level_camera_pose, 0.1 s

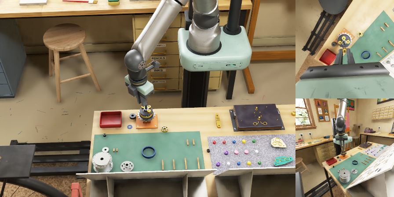R -55 1129 1098, 6 100 6, 70 0 -72, 12. Base. Camera 1266, -2 71 70, 100 3 0
R486782524506600506570500428012 B500500500

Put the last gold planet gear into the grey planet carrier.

R486789524506600506570500429008
